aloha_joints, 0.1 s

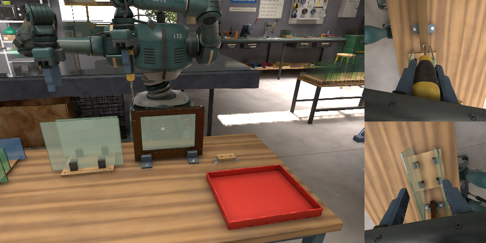R joints 103 78 -81 111 -79 110 -55, 373 -386 1072, 0 0 -100, -100 1 0, 57. L joints 120 -13 -93 65 119 -95 -29, 391 -142 1123, 2 4 -100, 96 -28 1, 29. Torso joints 379. Base. Camera 1179 -109 1279, -90 16 -41, 18 98 1
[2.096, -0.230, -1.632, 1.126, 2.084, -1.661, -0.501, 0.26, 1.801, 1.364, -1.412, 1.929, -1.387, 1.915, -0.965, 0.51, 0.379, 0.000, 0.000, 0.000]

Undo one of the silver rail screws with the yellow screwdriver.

[2.131, -0.238, -1.697, 1.112, 2.168, -1.627, -0.030, 0.01, 1.802, 1.363, -1.411, 1.925, -1.386, 1.918, -0.966, 0.51, 0.378, 0.000, 0.000, 0.000]
